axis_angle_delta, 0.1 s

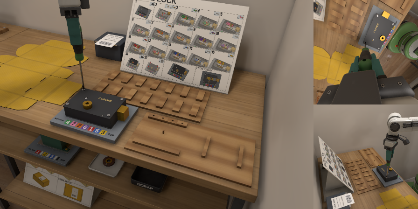R 688 173 1080, 0 0 -100, -78 -63 0, 31. Base. Camera 155 -299 1368, 74 31 -60, 41 -91 4

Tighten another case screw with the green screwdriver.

position: 0.0 0.0 1.0; gripper: 2.2
